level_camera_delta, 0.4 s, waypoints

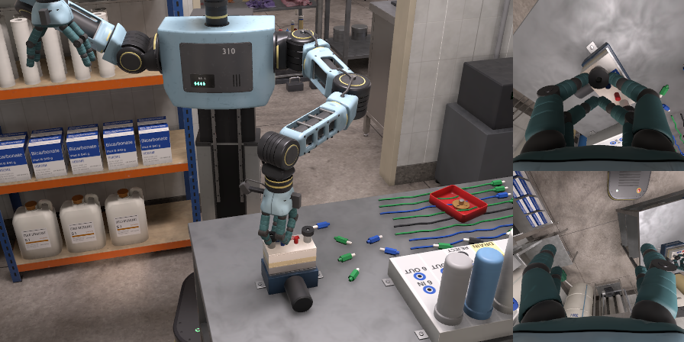R -458 418 1253, 0 100 0, 100 0 -3, 112, tips 19 -66 131, 19 66 131, -19 66 131, -19 -66 131. L 35 764 1022, 0 100 0, 42 0 91, 21, tips 20 19 130, 19 -18 131, -19 -6 127, -19 5 127. Base. Camera 908, -1 50 87, 100 2 0

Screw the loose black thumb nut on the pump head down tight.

R500500500500500500500r500500500 L500500500500501500517t499509501i500491500m500484503r500517503
